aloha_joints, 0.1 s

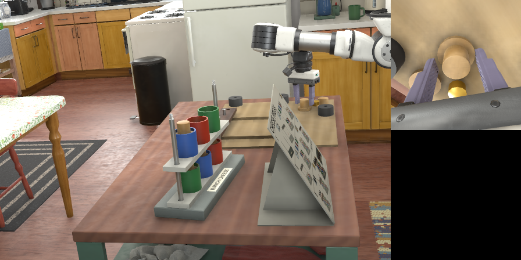R joints -2 99 101 115 86 76 7, 500 -363 901, 0 0 -100, 87 -48 0, 49. Torso joints 680. Base. Camera 447 1695 1501, 22 -92 -31, -98 -20 -10
[-0.026, 1.727, 1.768, 2.001, 1.507, 1.329, 0.126, 0.45, 0.680, 0.000, 0.000, 0.000]

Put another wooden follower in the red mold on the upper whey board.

[-0.026, 1.727, 1.768, 2.001, 1.507, 1.329, 0.126, 0.27, 0.680, 0.000, 0.000, 0.000]
